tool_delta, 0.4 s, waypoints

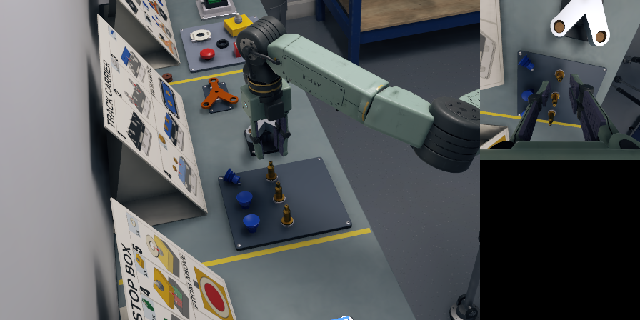R -10 835 992, 0 100 0, 93 0 38, 34. Camera 923, -5 66 75, 100 8 0

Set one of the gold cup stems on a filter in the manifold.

R499499506500500500500
